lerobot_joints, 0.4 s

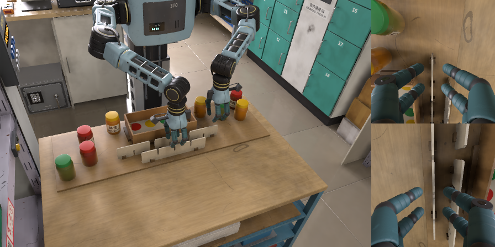R joints 92 23 -109 63 -80 75 43, 582 -152 96, -1 0 -100, -100 7 1, 31, tips 19 -24 131, 19 23 131, -19 23 131, -19 -23 131. L joints 94 12 -105 68 -81 78 51, 545 41 123, 0 0 -100, 100 -6 0, 27, tips 19 22 131, 19 -22 131, -19 -22 131, -19 22 131. Torso joints 753. Base. Camera 1296 -497 855, -67 36 -65, 43 90 5
{"right_j1.pos": 92.4, "right_j2.pos": 22.5, "right_j3.pos": -109.0, "right_j4.pos": 63.4, "right_j5.pos": -79.5, "right_j6.pos": 74.9, "right_j7.pos": 43.0, "right_grip.pos": 27, "right_thumb_x.pos": 18.6, "right_thumb_y.pos": -23.5, "right_thumb_z.pos": 131.2, "right_index_x.pos": 18.6, "right_index_y.pos": 23.2, "right_index_z.pos": 131.3, "right_middle_x.pos": -18.6, "right_middle_y.pos": 23.2, "right_middle_z.pos": 131.3, "right_ring_x.pos": -18.6, "right_ring_y.pos": -23.2, "right_ring_z.pos": 131.3, "left_j1.pos": 94.1, "left_j2.pos": 12.2, "left_j3.pos": -105.3, "left_j4.pos": 67.7, "left_j5.pos": -80.5, "left_j6.pos": 78.0, "left_j7.pos": 50.5, "left_grip.pos": 24, "left_thumb_x.pos": 18.6, "left_thumb_y.pos": 21.8, "left_thumb_z.pos": 131.0, "left_index_x.pos": 18.6, "left_index_y.pos": -21.7, "left_index_z.pos": 131.3, "left_middle_x.pos": -18.6, "left_middle_y.pos": -21.7, "left_middle_z.pos": 131.3, "left_ring_x.pos": -18.6, "left_ring_y.pos": 21.7, "left_ring_z.pos": 131.3, "t1.pos": 752.8, "forward.pos": 0.0, "left.pos": 0.0, "turn_left.pos": 0.0}

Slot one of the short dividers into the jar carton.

{"right_j1.pos": 89.2, "right_j2.pos": 21.5, "right_j3.pos": -109.8, "right_j4.pos": 61.6, "right_j5.pos": -80.6, "right_j6.pos": 72.1, "right_j7.pos": 42.1, "right_grip.pos": 13, "right_thumb_x.pos": 18.6, "right_thumb_y.pos": -15.0, "right_thumb_z.pos": 131.3, "right_index_x.pos": 18.6, "right_index_y.pos": 14.1, "right_index_z.pos": 131.3, "right_middle_x.pos": -18.6, "right_middle_y.pos": 13.5, "right_middle_z.pos": 131.3, "right_ring_x.pos": -18.6, "right_ring_y.pos": -13.5, "right_ring_z.pos": 131.3, "left_j1.pos": 94.1, "left_j2.pos": 12.2, "left_j3.pos": -105.3, "left_j4.pos": 67.7, "left_j5.pos": -80.5, "left_j6.pos": 78.1, "left_j7.pos": 50.5, "left_grip.pos": 25, "left_thumb_x.pos": 18.6, "left_thumb_y.pos": 22.0, "left_thumb_z.pos": 131.1, "left_index_x.pos": 18.6, "left_index_y.pos": -21.8, "left_index_z.pos": 131.5, "left_middle_x.pos": -18.6, "left_middle_y.pos": -21.8, "left_middle_z.pos": 131.5, "left_ring_x.pos": -18.6, "left_ring_y.pos": 21.9, "left_ring_z.pos": 131.5, "t1.pos": 752.8, "forward.pos": -0.1, "left.pos": -0.2, "turn_left.pos": 0.0}
